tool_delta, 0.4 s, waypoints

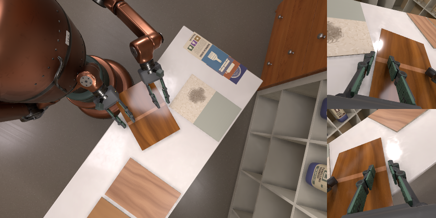R -171 924 -7, 49 57 -66, -84 12 -52, 40. L -6 924 86, 32 57 -76, -88 -12 -45, 39. Camera 949, 0 100 5, 100 0 0

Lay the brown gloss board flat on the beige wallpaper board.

R497477503500498499499 L498522503499499500499
